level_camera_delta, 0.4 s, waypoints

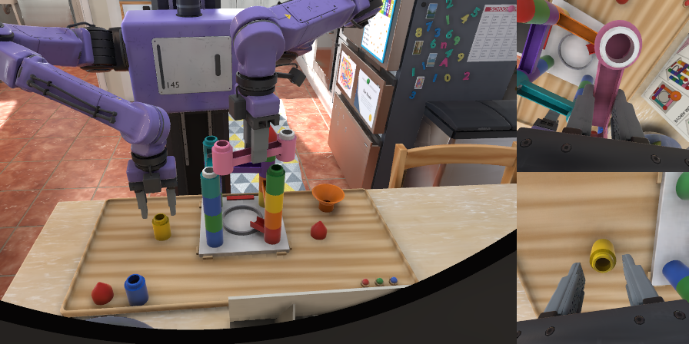R -212 525 634, 0 100 0, 98 0 20, 50. L 1 354 602, 0 100 0, 38 0 -92, 25. Base. Camera 1349, 1 55 83, 100 -2 0

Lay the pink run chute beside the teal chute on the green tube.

R500500500 L477505506500535500475 B500500500
